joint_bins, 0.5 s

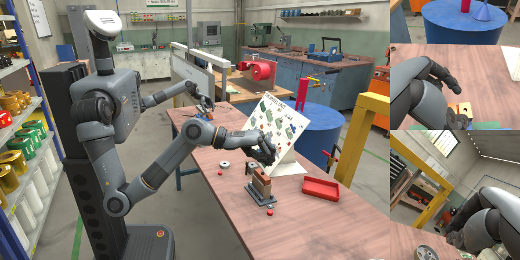R joints 10 21 2 126 -4 -63 24, 607 -338 1117, 63 -14 -77, 75 -16 64, 0, tips 16 41 123, 24 52 125, 6 50 124, -13 41 61. L joints -14 41 32 106 65 -70 32, 467 528 931, 24 -57 -79, -83 -54 14, 20, tips 17 -21 124, 26 -71 125, 6 -44 74, -13 -41 66. Torso joints 675. Base. Camera 427 -885 1485, -4 90 -44, 100 3 -3

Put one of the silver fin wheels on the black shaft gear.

128 128 128 128 128 128 128 0 128 128 128 128 128 128 128 128 128 128 128 128 127 128 128 135 128 125 132 81 128 135 128 129 121 128 128 128 128 128 128 128 128 128 128 128
